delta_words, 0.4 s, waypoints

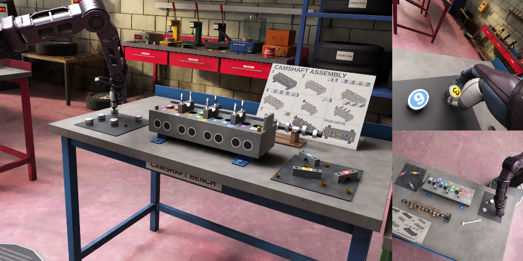R -324 404 1495, -5 100 -1, -19 0 98, 25, tips 13 19 104, 20 56 105, 5 57 105, -8 36 47, -18 35 43. Base. Camera 445, 2 31 95, 100 -5 0

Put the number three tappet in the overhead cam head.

R down 6 ccw 11 close 15t502525492i498489496m499488495r500500500l500500500 B500500500
